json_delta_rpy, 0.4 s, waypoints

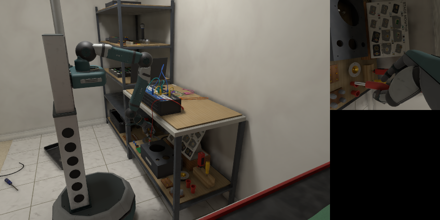R 424 -62 624, 20 -48 -85, 87 49 -7, 12, tips 15 28 124, 15 66 125, 7 44 74. Base. Camera -73 -1338 1339, 40 85 -35, 91 -42 0

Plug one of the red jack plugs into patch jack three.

{"arm": {"position": {"x": -7.6, "y": 1.8, "z": 0.9}, "rotation": {"roll": 0.0, "pitch": 0.3, "yaw": 0.0}, "thumb": {"thumb_x": -0.1, "thumb_y": -0.3, "thumb_z": 0.0}, "index": {"index_x": -0.2, "index_y": 0.4, "index_z": 0.0}, "middle": {"middle_x": -0.9, "middle_y": 0.0, "middle_z": -0.1}}}
